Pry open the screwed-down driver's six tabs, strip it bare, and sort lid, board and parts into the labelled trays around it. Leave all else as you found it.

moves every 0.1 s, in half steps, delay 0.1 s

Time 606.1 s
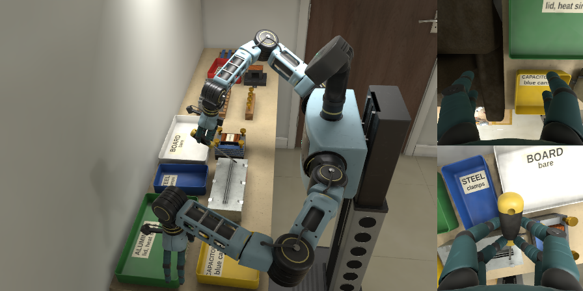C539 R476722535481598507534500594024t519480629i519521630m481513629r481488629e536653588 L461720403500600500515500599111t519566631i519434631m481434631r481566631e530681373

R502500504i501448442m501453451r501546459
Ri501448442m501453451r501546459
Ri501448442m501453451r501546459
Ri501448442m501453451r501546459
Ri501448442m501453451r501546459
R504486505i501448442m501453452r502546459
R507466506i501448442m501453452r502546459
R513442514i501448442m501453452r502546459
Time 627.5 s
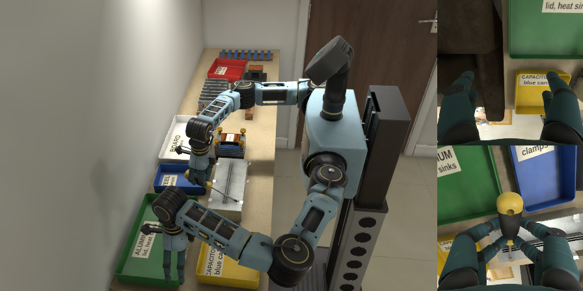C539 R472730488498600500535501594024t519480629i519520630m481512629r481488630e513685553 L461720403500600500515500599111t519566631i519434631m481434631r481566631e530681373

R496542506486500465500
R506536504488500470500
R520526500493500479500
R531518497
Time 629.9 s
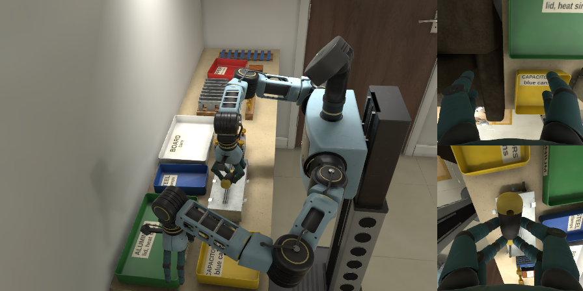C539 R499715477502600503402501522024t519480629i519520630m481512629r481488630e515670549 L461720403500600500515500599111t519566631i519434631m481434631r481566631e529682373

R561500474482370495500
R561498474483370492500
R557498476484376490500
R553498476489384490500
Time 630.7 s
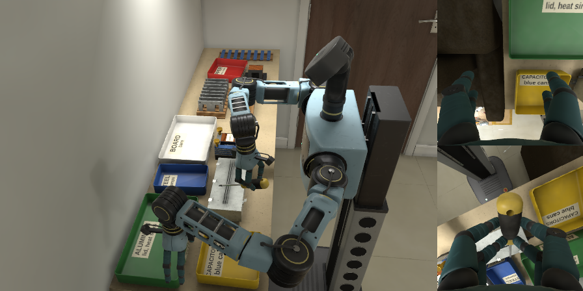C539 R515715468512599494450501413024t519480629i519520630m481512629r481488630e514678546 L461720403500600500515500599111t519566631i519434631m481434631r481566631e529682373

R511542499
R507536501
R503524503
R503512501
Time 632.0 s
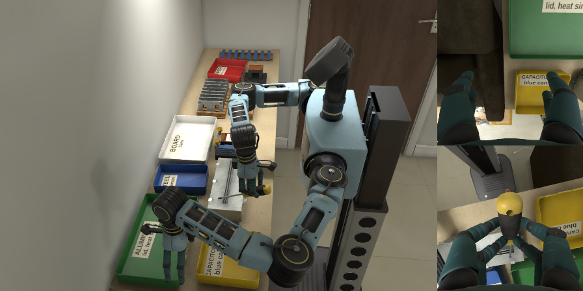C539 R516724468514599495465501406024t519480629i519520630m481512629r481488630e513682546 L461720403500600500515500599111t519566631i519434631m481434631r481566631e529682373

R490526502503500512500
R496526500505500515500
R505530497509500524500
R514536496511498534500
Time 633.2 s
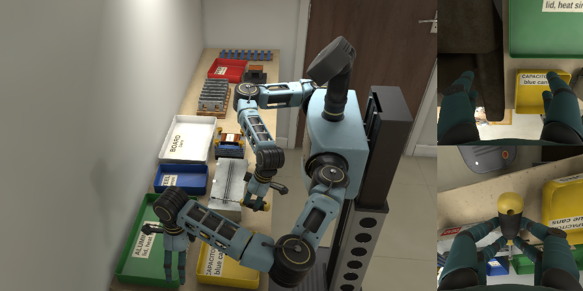C539 R515737466476597510464501407024t520480629i519520630m481512629r481488630e515678537 L462720403500600500515500599111t519566631i519434631m481434631r481566631e529682373

R484486508496498491500
R508462507492500477500
R524442520487504466500
R531434539483510459500
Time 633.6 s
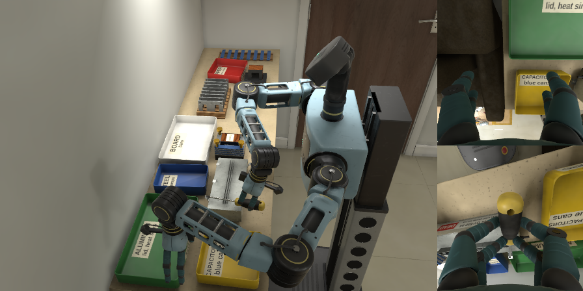C539 R511736467478597509465500406024t520480629i519520630m481512629r481488630e514678538 L461720403500600500515500599111t519566631i519434631m481434631r481566631e529682373

R532434565481516458500
R526440585481520458500
R521454589484522465500t499540473m501454458r501546458
R517468580488520475500
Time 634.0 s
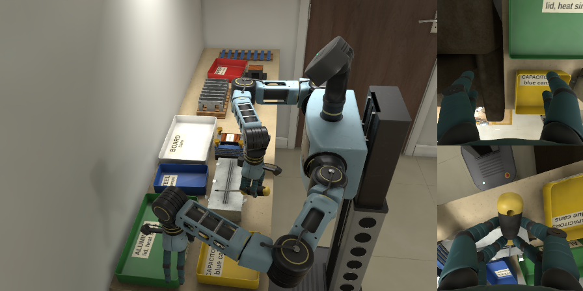C539 R516727475499600500458499409024t520480629i519520630m481512629r481488630e514679551 L461720403500600500515500599111t519566631i519434631m481434631r481566631e529682373

R516482559494516483500
R512492536
R509498520
hold
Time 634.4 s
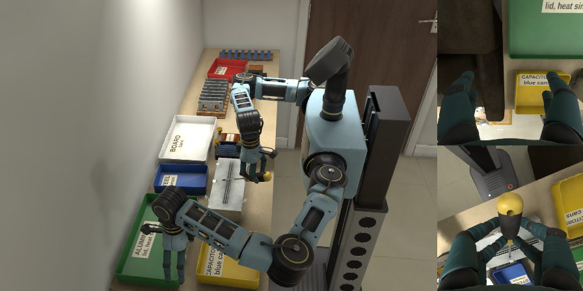C539 R519723485510599494450500413024t519480629i519520630m481512629r481488630e515682563 L461720403500600500515500599111t519566631i519434631m481434631r481566631e529682373

hold
hold
hold
hold
R498502501
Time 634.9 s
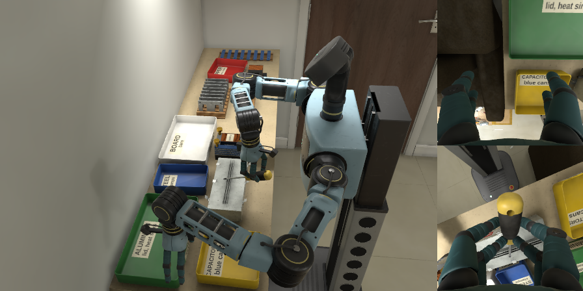C539 R519723486511599494449500414024t519480629i519520630m481512629r481488630e515682564 L461720403500600500515500599111t519566631i519434631m481434631r481566631e529682373

R493506503
R486512504
R483516506501502502500
R484522503502502504500
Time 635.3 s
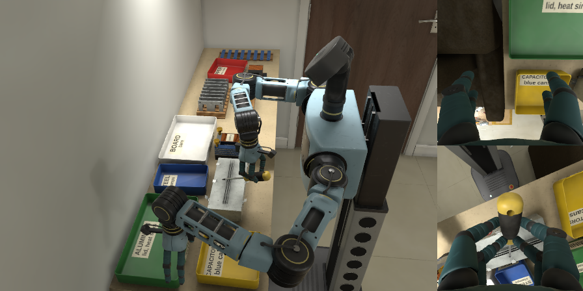C539 R518724486511599494449500414024t519480629i519520630m481512629r481488630e515683564 L461720403500600500515500599111t519566631i519434631m481434631r481566631e529682373

R486526502503500507500
R489526501505500511500m501455459r501546458
R495526498507500515500m501455459r501546458
R502530495512500521500m501454459r501546458
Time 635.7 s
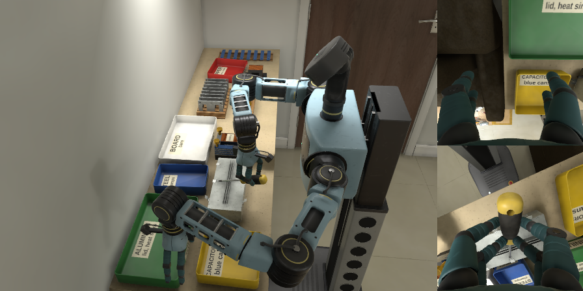C539 R515728486507600496449500414024t519480629i519520630m481512629r481488630e515683564 L461720403500600500515500599111t519566631i519434631m481434631r481566631e529682373

R510534493515500528500m501454459r501546458
R516538491520500533500m501454459r501546458
R514540491519500535500m501455459r501546458
R506538493517500532500m501455459r501546458
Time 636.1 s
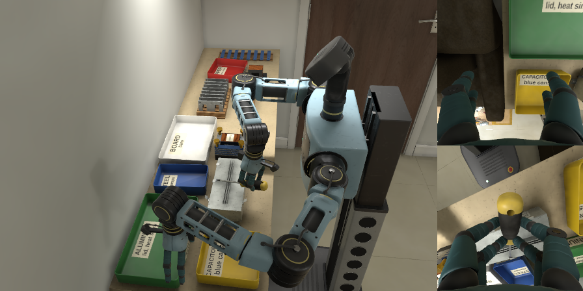C539 R516733485492600505449501414024t519480629i519520630m481512629r481488630e514681559 L461720403500600500515500599111t519566631i519434631m481434631r481566631e529682373

R497532497514500526500m501455459r501546458
R483524501510500517500t499540473m501455458r501547457
R474518505505498511500m501455459r501547457
R464514508503498505500m501455459r501547457
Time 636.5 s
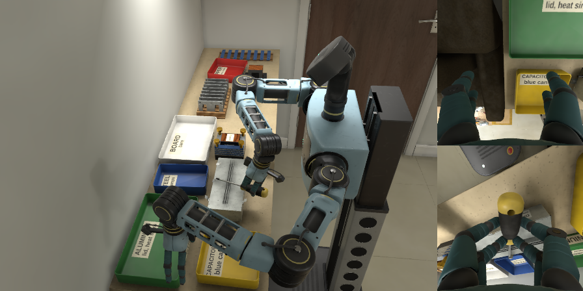C539 R516737484479597514448501414024t519480629i519520630m481512629r481488630e514679552 L462720403500600500515500599111t519566631i519434631m481434631r481566631e529682373

R465506510m501455459r501547457
R484486508494498492500m501455459r501547457
R509464509486498480500m501455459r501547457
R528444527481498469500m501455459r501546457
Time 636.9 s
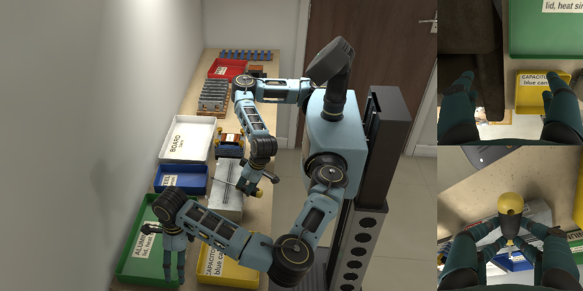C539 R512737485478596514448501414024t519480629i519520630m481512629r481488630e514679552 L461720403500600500515500599111t519566631i519434631m481434631r481566631e529682373

R538436553477498464500m501454459r501546458
R542434586477500460500m501454459r501546458
R540438611477500460500i501449441m501454459r501546458
R536452616481500465500i501449441m501454459r501546458
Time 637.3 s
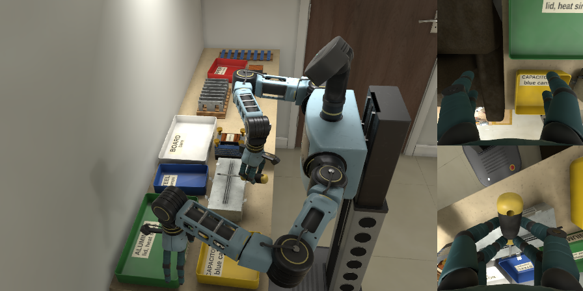C539 R517728493496600502449500414024t519480629i519520629m481512630r481488630e515680565 L461720403500600500515500599111t519566631i519434631m481434631r481566631e529682373

R528466604486500474500i501449441m501454459r501546458
R524482575i501449441m501454459r501546458
R517492547i501449441m501454459r501546458
Rm501454458r501546457
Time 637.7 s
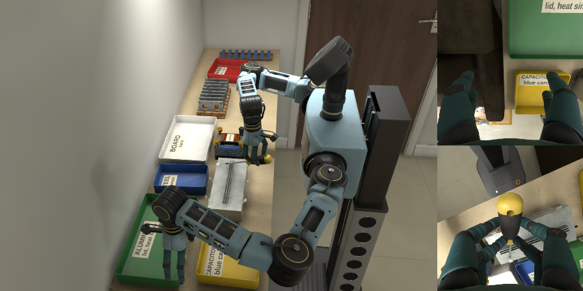C539 R522723507509599494449500414024t519480629i519520629m481512630r481488630e523683584 L461720403500600500515500599111t519566631i519434631m481434631r481566631e529682373

Rm501454458r501546457
Ri501449441m501454459r501546458
Ri501449441m501454459r501546458
R502500504m501454458r501546457
Rm501454458r501546457
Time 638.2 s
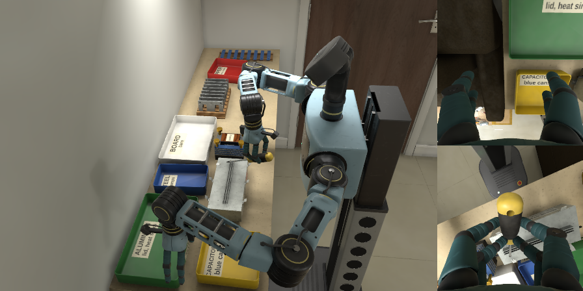C539 R523723509510599494449500414024t519480629i519520629m481512630r481488630e525683587 L461720403500600500515500599111t519566631i519434631m481434631r481566631e529682373

Ri501449441m501454459r501546458
R497502503499498498500i501449441m501454459r501546458
R494506505m501454458r501546457
R487512506m502454458r501546457
R485516505m502454458r501546457
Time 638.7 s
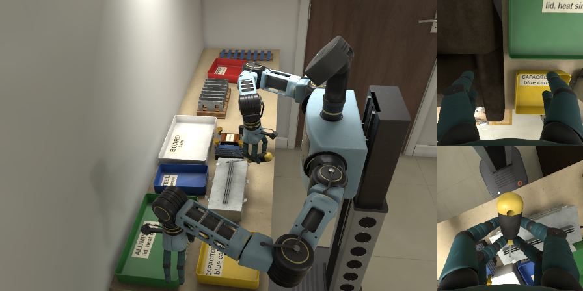C539 R522724509511599494449501414024t519480629i519520629m481512630r481488630e525684587 L461720403500600500515500599111t519566631i519434631m481434631r481566631e529682373

R482520504501500502500i501449441m502454459r501546458
R484524503503500505500i501449441m502454459r501546458
R489526501504500509500m502454458r502546457
R495528498507500515500m502454458r502546457
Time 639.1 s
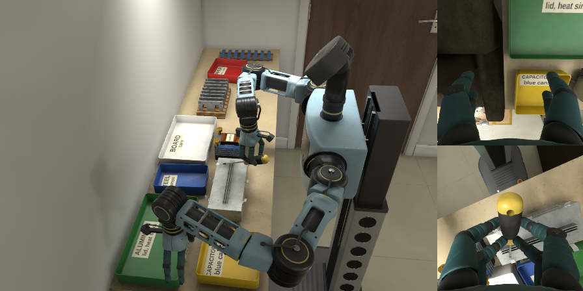C539 R519727510510599495449501414024t519480629i519520629m481512630r481488630e525685587 L461720403500600500515500599111t519566631i519434631m481434631r481566631e529682373

R505530496512500521500i501449441m502454459r502546458
R510536493516500530500i501449441m502454459r502546457
R514540491518500534500m502454458r502546457
R512542492519500535500i501449441m502454459r502546458
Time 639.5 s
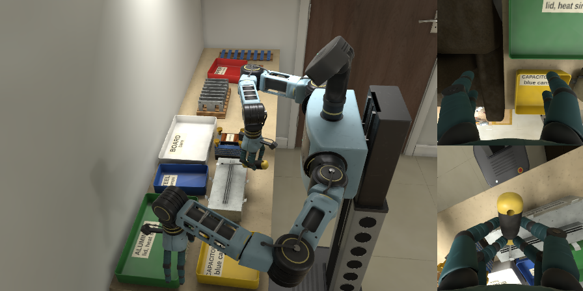C539 R519731509497600503449501414024t519480629i519520629m481512630r481488630e523685584 L461720403500600500515500599111t519566631i519434631m481434631r481566631e529682373

R504538494517500532500i501449441m502454459r502546458
R495534498514500526500i501449441m502455459r502546457
R483526501i501449441m502455459r502546457
R474518505505498511500i501449441m502455459r502546457
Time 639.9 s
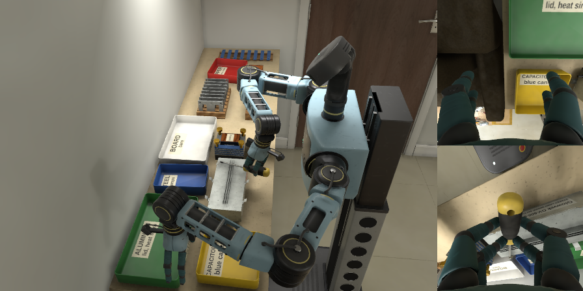C539 R520737508480597513449501414024t519480629i519520629m481512629r481488630e520683577 L461720403500600500515500599111t519566631i519434631m481434631r481566631e529682373

R464514508i501449441m502455459r502547457
R465508510i501449441m502455459r502547457
R472496506i501449441m502455459r502546457
R485478505i501449441m502455459r502546457e505474506
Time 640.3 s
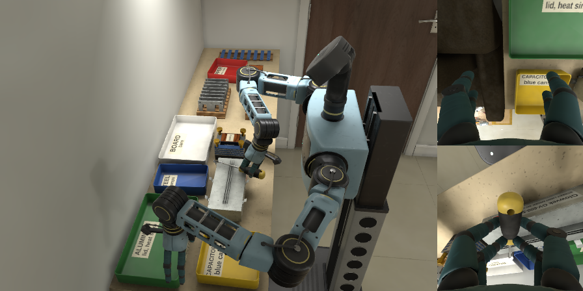C539 R516738508476596515449501414024t519480629i519520629m481512629r481488630e519683576 L461720403500600500515500599111t519566631i519434631m481434631r481566631e529682373

R493452503i501449441m502455459r502546457e507452506
R498434501i501449441m502455459r502546457e508444503
R503430501i501449441m502454459r502546457e508450503
R504440500500500500500i501449441m502454459r502546457
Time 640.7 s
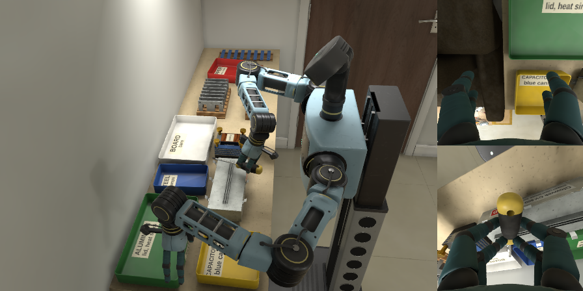C539 R514731509477596514449500414024t519480629i519520629m481512630r481488630e520678577 L461721403500600500515500599111t519566631i519434631m481434631r481566631e529682373

R503460501i501449441m502454459r502546457
Ri501449441m502454459r502546457
Ri501449441m502454459r502546457
Ri501449441m502454459r502546457
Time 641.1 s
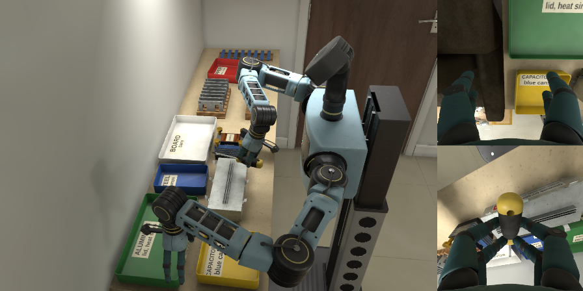C539 R514725509477596514449501414024t519480629i519520629m481512630r481488630e520673577 L461720403500600500515500599111t519566631i519434631m481434631r481566631e529682373

Ri501449441m502454459r502546457
Ri501449441m502454459r502546457
R503498503500502500500i501449441m502454459r502546457
R502498510500508500500i501449441m502454459r502546457e505486506
R501498522500518500500i501449441m502454459r502546457e512474512
R499500545502538499500i501449441m502454459r502546457e518474525
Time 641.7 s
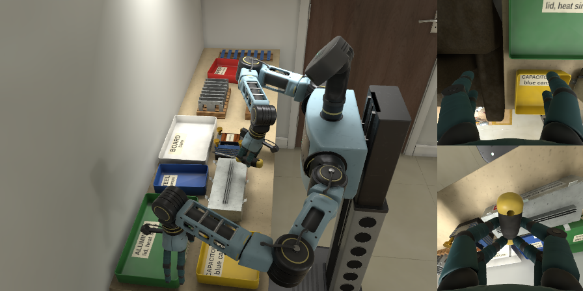C539 R514725509477596514448501414024t519480629i519520629m481512630r481488630e521673577 L461720403500600500515500599111t519566631i519434631m481434631r481566631e529682373

R496500568502560499500i501449441m502454459r502546457
R493500596504586498500i501449441m502454459r502546457e539476555
R491498619505608497500i501449441m502454459r502546457e551478571
R489498635507622497500i501449441m502454459r502546457e561484580
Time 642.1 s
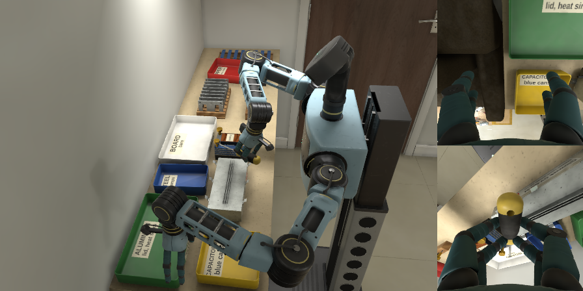C539 R513725518483596521428502431024t519480629i519520629m481512630r481488630e524669583 L461720403500600500515500599111t519566631i519434631m481434631r481566631e529682373

R489498644506632495500i501449441m502454459r502546457e569502587
R489498648504636494500i501449441m502454459r502546457e579512589
R489498653504638494500i501449441m502454459r502546457
R490498654503638492500i501449441m502454459r502546457
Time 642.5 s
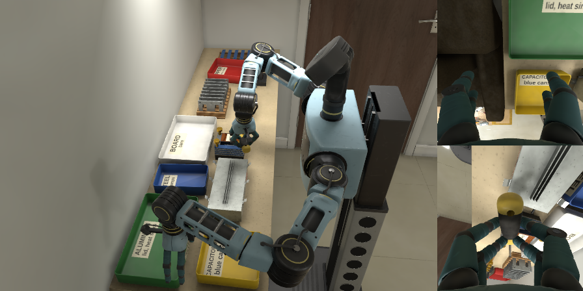C539 R512725539503596528401505491024t519480629i519520629m481512630r481488630e535668596 L461720403500600500515500599111t519566631i519434631m481434631r481566631e529682373

R491498656503638492500t499540474i501449441m502454459r502546457
R491500656501638493500i501449441m502454459r502546457
R491500656499638494500i501449441m502454459r502546457
R492502655497636495500i501449441m502454459r502546457e592528546
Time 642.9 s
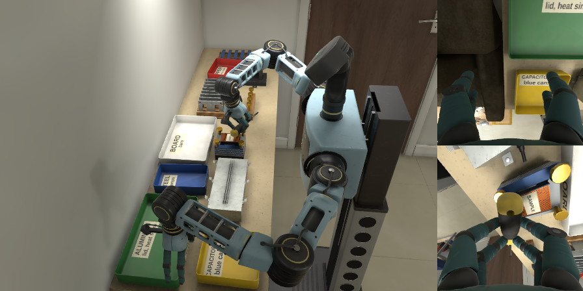C539 R510725562525595518421509560024t518480629i519520629m481512630r481488630e549673608 L461720403500600500515500599111t519566631i519434631m481434631r481566631e529682373

R494510650497632495500i501449441m502454459r502546457e582522535
R495532637497618495500i501449441m502454459r502546457
R496558616498600496500i501449441m502454459r502546457
R498572587499574498500i501449441m502454459r502546457
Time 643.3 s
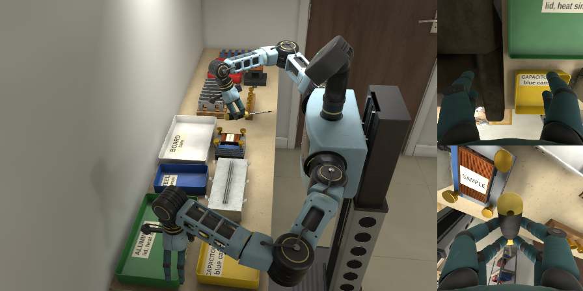C539 R509726584533594494480513597024t518480629i519520629m481512630r481488630e563677614 L461720403500600500515500599111t519566631i519434631m481434631r481566631e529682373

R499570560500550500500i501449441m502454459r502546457
R501550535500528500500i501449441m502454459r502546457
Ri501449441m502454459r502546457
Ri501449441m502454459r502546457
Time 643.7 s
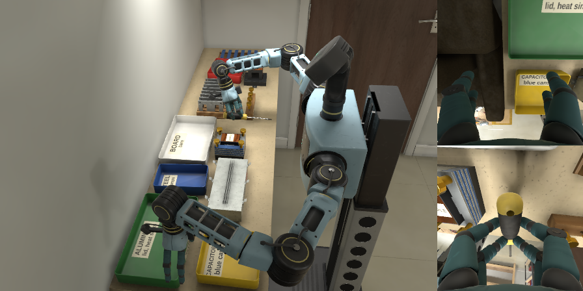C539 R509737595530594482513514598024t518480629i519520629m481512630r481488630e568681616 L461720403500600500515500599111t519566631i519434631m481434631r481566631e529682373

Ri501449441m502454459r502546457
Ri501449441m502454459r502546457
Ri501449441m502454459r502546457
Ri501449441m502454459r502546457
Ri501449441m502454459r502546457
Ri501449441m502454459r502546457
R501498497i501449441m502454459r502546457
Ri501449441m502454459r502546457
Ri501449441m502454459r502546457
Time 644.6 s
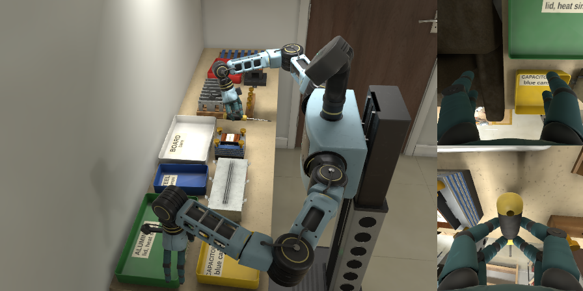C539 R508738596529594482515514598024t518480629i519520629m481512630r481488630e568681616 L461720403500600500515500599111t519566631i519434631m481434631r481566631e529682373

Ri501449441m502454459r502546457
Ri501449441m502454459r502546457
Ri501449441m502454459r502546457
Ri501449441m502454459r502546457
R502506499i501449441m502454459r502546457
R502520499500502500500i501449441m502454459r502546457
R504544498i501449441m502454459r502546457
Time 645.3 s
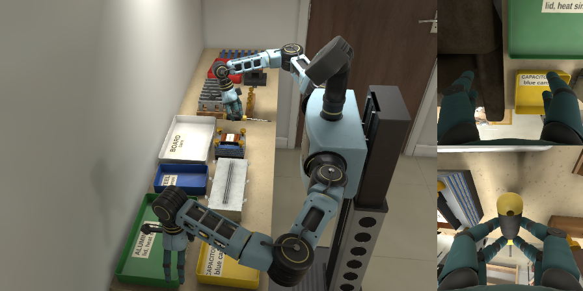C539 R508739596529594482515514598024t518480629i519520629m481512630r481488630e568681616 L461720403500600500515500599111t519566631i519434631m481434631r481566631e529682373

R504568498i501449441m502454459r502546457
R504578500i501449441m502454459r502546457
R504574500i501449441m502454459r502546457
R503558501i501449441m502454459r502546457
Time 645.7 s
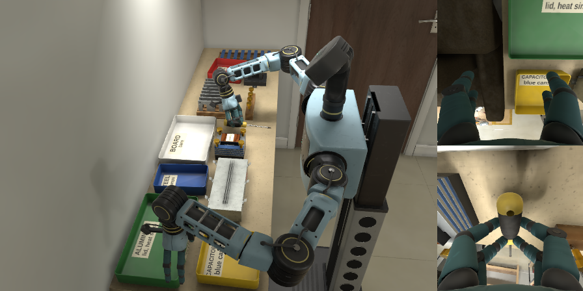C539 R509749596530594482516514598024t518480629i519520629m481512630r481488630e567683616 L461720403500600500515500599111t519566631i519434631m481434631r481566631e529682373

R503542501i501449441m502454459r502546457
R502526499t500523490i501463477m501472484r501529483
Rt500499500i500499500m500499500r500499500
Rt500498500i500502500m500502500r500498500
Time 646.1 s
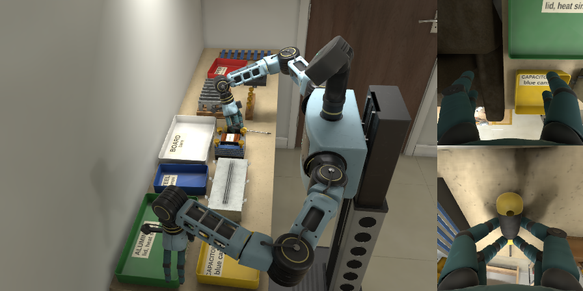C539 R509756596529594482516514598025t519479629i519520630m481512630r481488630e566684616 L461720403500600500515500599111t519566631i519434631m481434631r481566631e529682373

Rt500497500i500504500m500504500r500496500
Rt500493500i500507500m500514500r500486500
Rt500491501i500509501m500517501r500483501
Rt500495501i500505501m500513501r500488501
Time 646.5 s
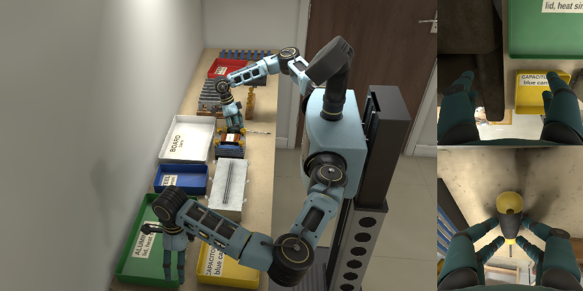C539 R509756596529594482516514598037t519473630i519526630m481520630r481479630e566685616 L461720403500600500515500599111t519566631i519434631m481434631r481566631e529682373

Rt500500501i500501501m500506501
hold
Ri500501501
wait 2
R503478501 L504498505500502500500t500488500i500512500m500512500r500488500
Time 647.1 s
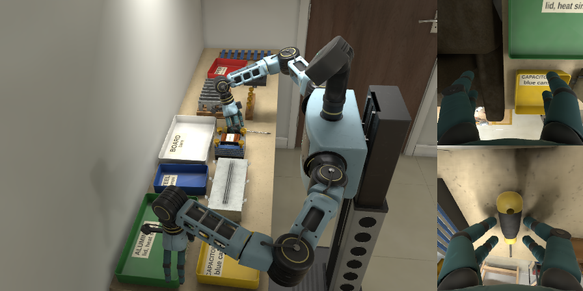C539 R509756596529594482516514598041t519471631i519529631m481529631r481471631e566685616 L461720403500600500515500599111t519566631i519434631m481434631r481566631e529682373

R503454501 L506498513500506500500
R503416501 L512498525500512500500t500489500i500511500m500511500r500489500
R502388499 L516498539500518500500t500489499i500510499m500510499r500489499
R502386499 L523500555500526500500t500489500i500511500m500511500r500489500
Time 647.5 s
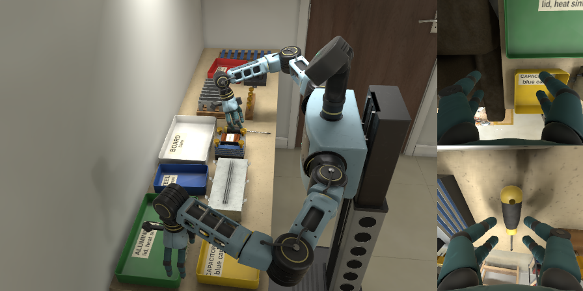C539 R509748596529594482516514598042t519471631i519530632m481529631r481471631e567684616 L462720405500600500519500598090t519553631i519446631m481446631r481554631e529682373

R504404498e499476498 L527500569500532500500t500489500i500511500m500511500r500489500
R502436499 L531500581500538500500t500488500i500512500m500512500r500488500
L533500591500540500500t500488500i500511500m500511500r500489500
L535500594502542499500t500488500i500511500m500511500r500489500
